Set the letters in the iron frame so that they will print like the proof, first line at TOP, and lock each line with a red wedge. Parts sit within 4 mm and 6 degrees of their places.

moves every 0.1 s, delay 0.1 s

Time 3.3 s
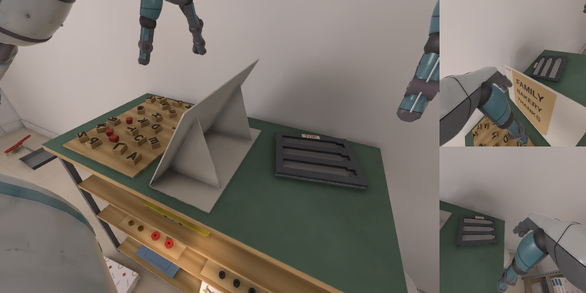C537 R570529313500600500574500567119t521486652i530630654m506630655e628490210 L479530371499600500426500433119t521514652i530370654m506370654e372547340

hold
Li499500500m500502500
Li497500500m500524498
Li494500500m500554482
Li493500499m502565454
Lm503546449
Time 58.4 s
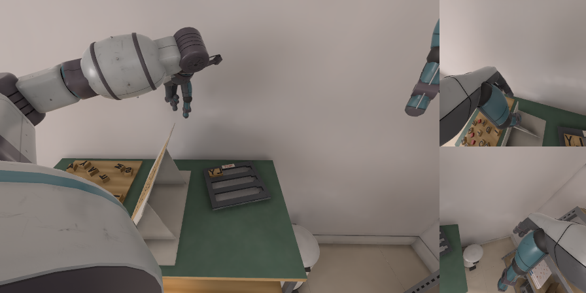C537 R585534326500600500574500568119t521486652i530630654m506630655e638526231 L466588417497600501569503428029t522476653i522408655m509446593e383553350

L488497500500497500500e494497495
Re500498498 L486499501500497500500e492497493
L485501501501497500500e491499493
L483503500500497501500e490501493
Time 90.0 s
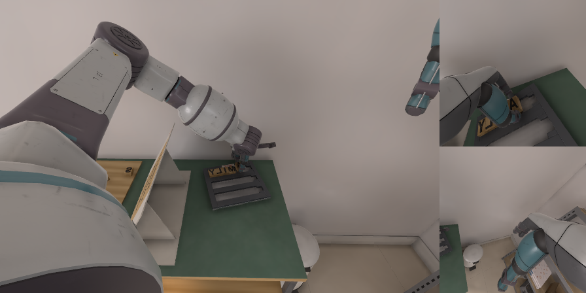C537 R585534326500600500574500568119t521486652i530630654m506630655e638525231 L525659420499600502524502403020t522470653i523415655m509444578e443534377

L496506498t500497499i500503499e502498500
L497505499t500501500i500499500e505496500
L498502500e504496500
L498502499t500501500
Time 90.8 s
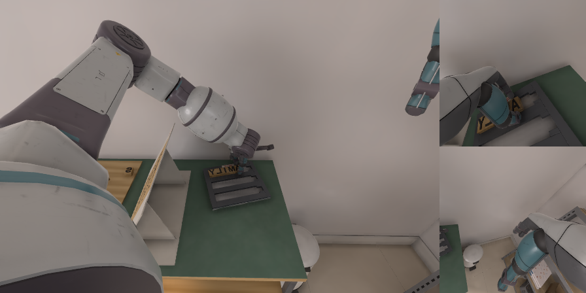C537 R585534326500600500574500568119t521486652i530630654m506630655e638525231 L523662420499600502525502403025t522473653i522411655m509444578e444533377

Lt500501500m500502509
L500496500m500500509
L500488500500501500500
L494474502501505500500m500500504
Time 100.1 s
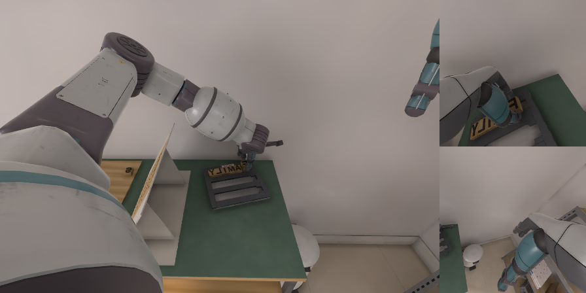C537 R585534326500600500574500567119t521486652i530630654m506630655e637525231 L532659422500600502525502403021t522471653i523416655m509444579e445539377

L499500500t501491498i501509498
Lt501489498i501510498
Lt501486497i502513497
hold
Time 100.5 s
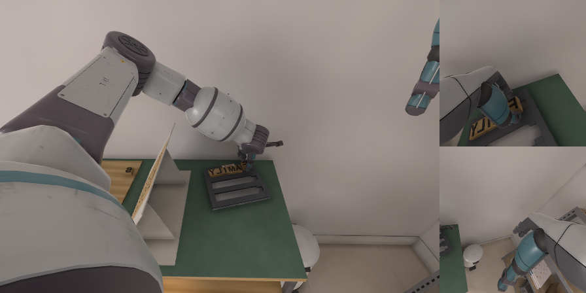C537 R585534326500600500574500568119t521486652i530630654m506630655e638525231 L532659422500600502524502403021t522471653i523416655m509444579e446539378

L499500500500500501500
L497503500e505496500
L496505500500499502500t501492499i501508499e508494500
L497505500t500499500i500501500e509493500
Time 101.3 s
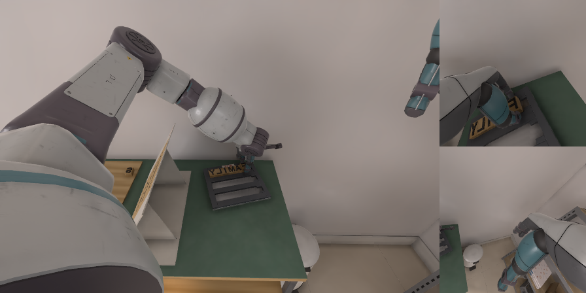C537 R585535326500600500574500568119t521486652i530630654m506630655e638525231 L531662422498600502525503403023t522473653i523414655m509444579e450536378

Lt500504500i499496500
L500500500t500505500i499494500m500501506
Lm500502509
Lt500501500m500502509
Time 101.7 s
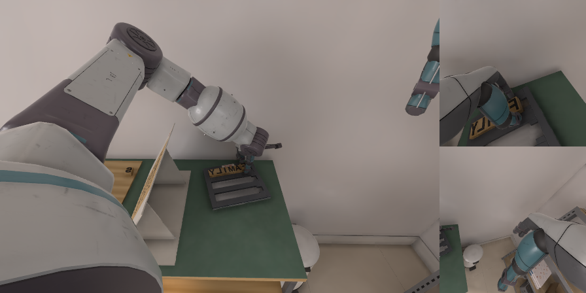C537 R585534326500600500574500568119t521486652i530630654m506630655e638525231 L531662422498600502525503403028t522476653i522410655m509445580e451535378

Lt500499500m499500507
L500497500t500498500m499499505
L500490500
L496478499500501500500m500500502
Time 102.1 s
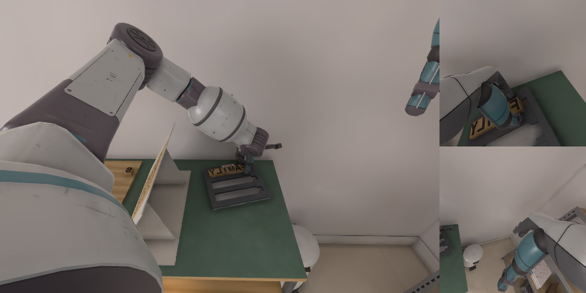C537 R585534326500600500574500568119t521486652i530630654m506630655e638525231 L531661422498600502525503403029t522477653i522408655m508446591e450535378

L486463498500502500500
L474452497500503501500
L462447495501504502500
L455447493501504504500
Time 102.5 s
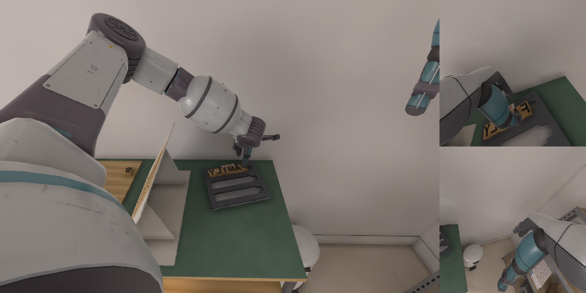C537 R585534326500600500574500568119t521486652i530630654m506630655e637525231 L526648422498600503523503403028t522476653i522408655m508446593e439529375

L453447493502505507500
L454447493503505509500
L454447493503504510500
L453447493503504510500
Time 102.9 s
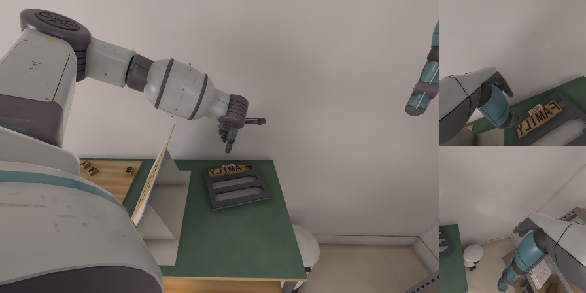C537 R585534326500600500574500568119t521486652i530630654m506630655e638525231 L508626419491599507516508402028t522476653i522408655m508446593e413527367

L453447494503504510500
L452450494502504509500
L452453495502504507500e455567470
L449458495501504506500e461567467
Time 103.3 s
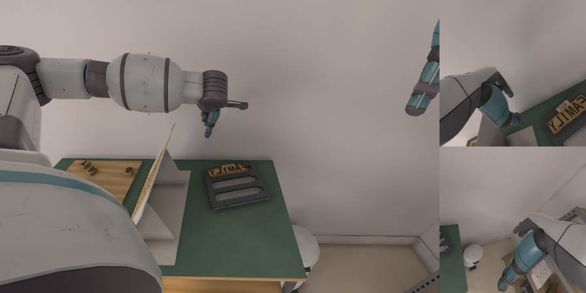C537 R585534326500600500574500568119t521486652i530630654m506630655e638525231 L489605417480597512508514401028t522476653i522408655m508446593e390543356

L441467496500504505500e465560462
L434476498499504503500e467559456
L429492500499504502500e468559449
L427505501499504502500e471556445
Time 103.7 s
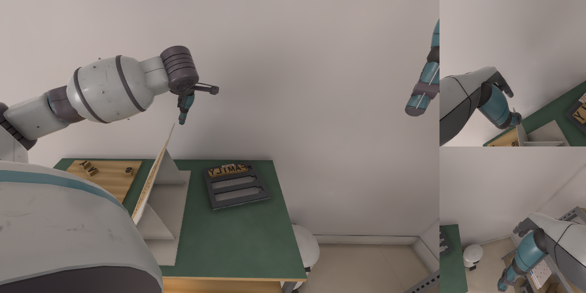C537 R585534326500600500574500568119t521486652i530630654m506630655e638525231 L467591415476596514501514401028t522476653i522408655m508446593e375570340

L427518503499504501500e477553443
L429524504499504500500e480546442
L432528505498504500500
L433530506498504499500
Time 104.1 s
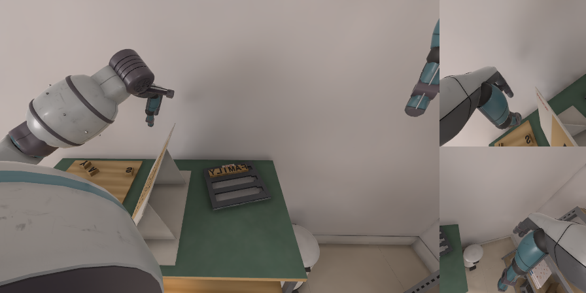C537 R585534326500600500574500568119t521486652i530630654m506630655e638525231 L439596415477596513495513401028t522476653i522408655m508446593e366592317

L435532507498504497500
L435535508498504496500e493522456
L437537509497505496500
L438538510497505495500
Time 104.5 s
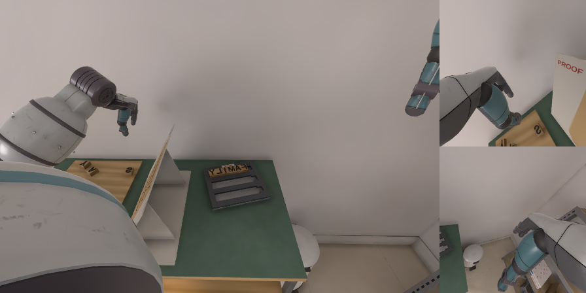C537 R585534326500600500574500568119t521486652i530630654m506630655e638525231 L412608418481597511490509401028t522476653i522408655m508446593e362603298

L439539510497504494500
L439538510497504494500
L439538510497504494500
L439539510498505494500
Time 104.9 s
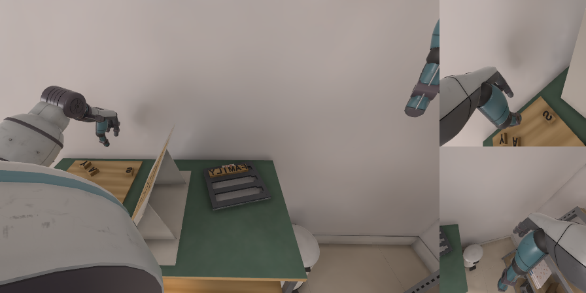C537 R585535326500600500574500568119t521486652i530630654m506630655e638525231 L388624421489599507484505401028t522476653i522408655m508446593e361608288

L439539510498505495500
L439539510498504496500
L441537510499504497500
L444537509499504498500
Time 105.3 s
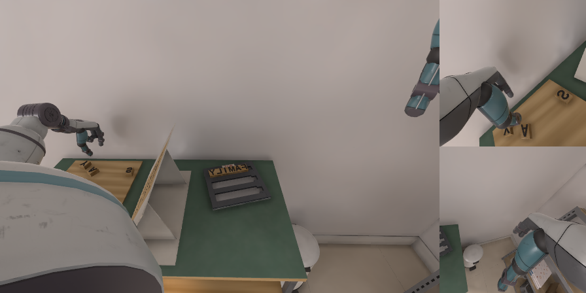C537 R585535326500600500574500568119t521486652i530630654m506630655e638525231 L363639425497600504477503403028t522476653i522408655m508446593e362609288

L453532508500503499500
L465527507500502500500
L479520504
L491514502500501502500
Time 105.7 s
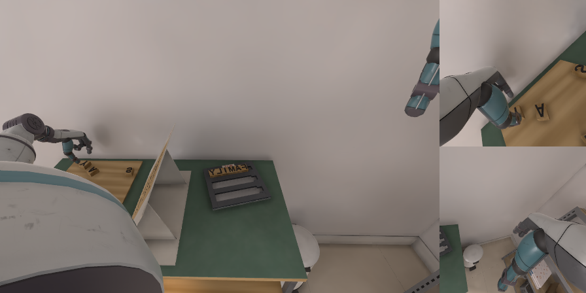C537 R585535326500600500574500568119t521486652i530630654m506630655e638525231 L344653428501600502473503404028t522476653i522408655m508446593e364608295

L498506500
hold
hold
hold
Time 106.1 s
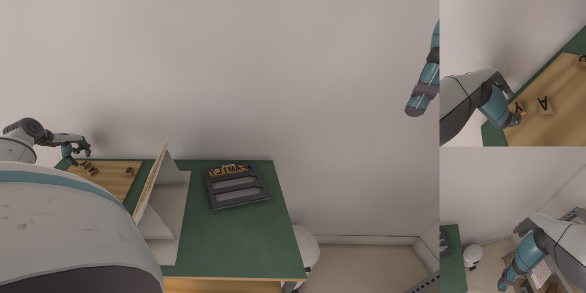C537 R585535326500600500574500568119t521486652i530630654m506630655e638525231 L341657428499600502472502404028t522476653i522408655m508446593e364608296

L500502501
L500510501
L501518501501500499500t500499500i500504499
L501519500t500496500i501507499
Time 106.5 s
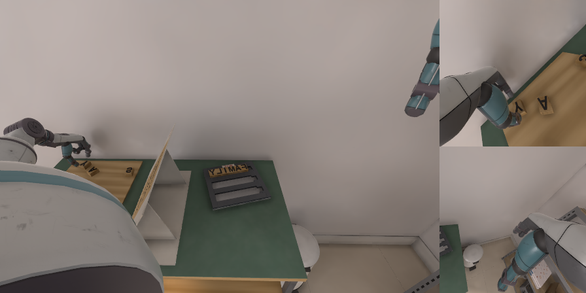C537 R585535326500600500574500568119t521486652i530630654m506630655e638525231 L341658429499600502472502404028t522476653i522408655m508446593e364609296

L501514500
L500507500t499496500i500504500
Lt500496500i500503500
Lt500496499i500504499
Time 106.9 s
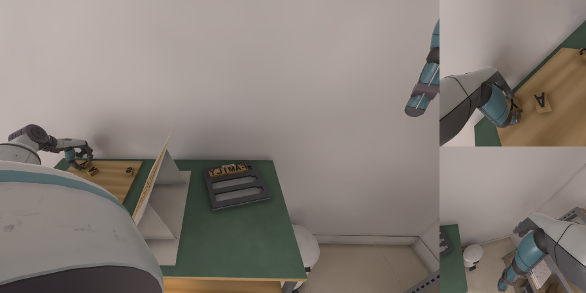C537 R585535326500600500574500568119t521486652i530630654m506630655e638525231 L341664429500600503472503404022t522472653i523414654m508446593e366611296

Lt501484496i502516496m500500497
Lt502474492i504526492m500501496
L500495500t502473493i504526492m500500496
L500487500500501500500t503474493i505527492m500500496
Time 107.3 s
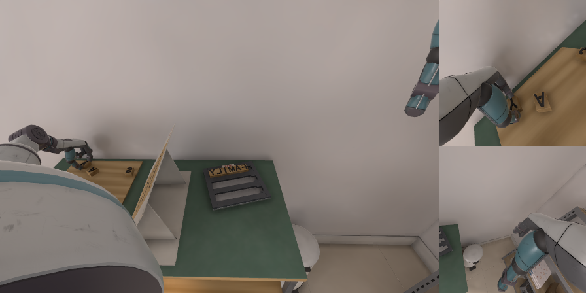C537 R585535326500600500574500568119t521486652i530630654m506630655e638525231 L341664429500600503472503404018t521469652i523415654m508446589e366611296

L505474499500504500500i504526492m500500496
L515461496500509500500t503476493i504524493m500500496
L528452493499514500500t503477494i503522494m500500496
L540450490499519500500t503479495i503521495m500500496
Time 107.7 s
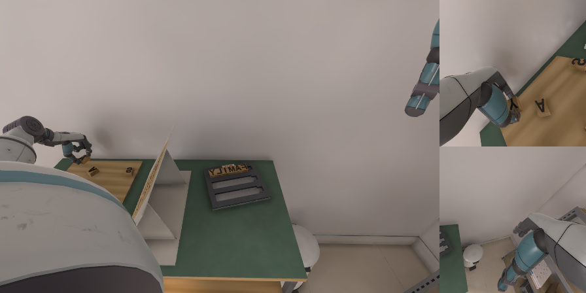C537 R585535326500600500574500568119t521486652i530630654m506630655e638525231 L345652428500600504465503407018t521470653i523416654m509446584e364609295

L548451488499521500500m500500496e490484499
L551453487499522500500t502481496i502520495m500499497e492485501
L551453487498522500500t502482496i502518495
L551453487498522499500t502483496i502516495m500498498
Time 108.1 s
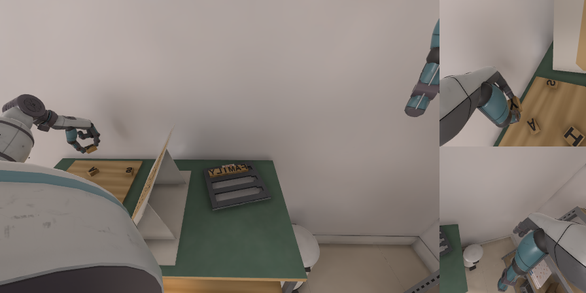C537 R585535326500600500574500567119t521486652i530630654m506630655e638525231 L364633423499600503440502420019t522470653i523416655m509445580e360603294

L552453487497522499500t502485497i502515496
L552454487497523499500i502514497
L552453487497523500500i502515496
L551453487497522499500t501484496
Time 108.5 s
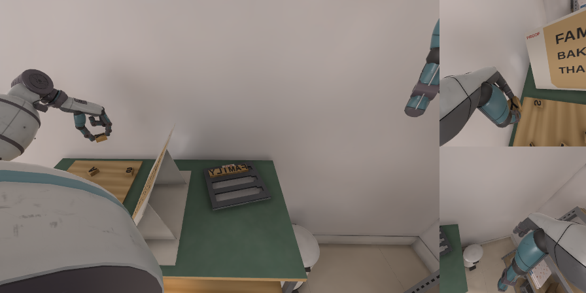C537 R585535326500600500574500568119t521486652i530630654m506630655e638525231 L385614418499600500418500442020t522470653i523415654m509444578e359598300

L551453487497522499500e502478526
L551453487497522499500
L552454487498522499500
L554454487498522499500t502483496i503517496
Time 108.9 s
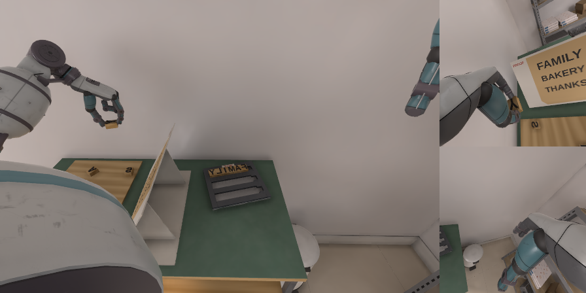C537 R585534326500600500574500567119t521486652i530630654m506630655e638525231 L405595412499600498405498469020t522470653i523416654m509444578e360589309

L556459487498522499500
L560465488498522499500e512474533
L564475489498522498500e513474532
L568486489498522498500e514473531
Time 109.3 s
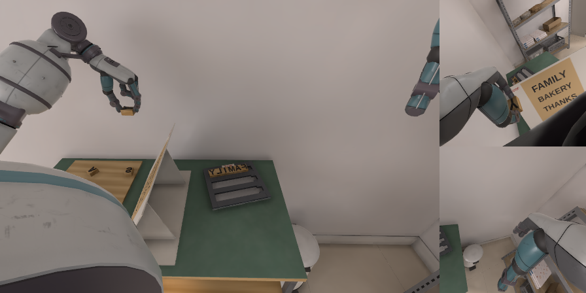C537 R585534326500600500574500567119t521486652i530630654m506630655e638525231 L428580407499600497400499499020t522470653i523416654m509444578e364581322

L569497490498522498500e515473530
L570506491498522498500
L569515492498522498500
L568520493499522498500
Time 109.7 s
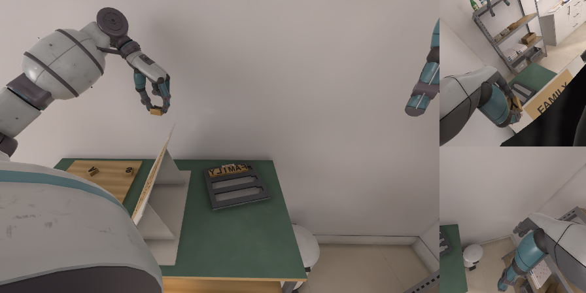C537 R585534326500600500574500567119t521486652i530630654m506630655e638525231 L455580403499600495404500529020t522470653i523416654m509444578e370569334

L564527493500522498500
L560535493500521498500
L552545494500521497500
L543554495500521497500
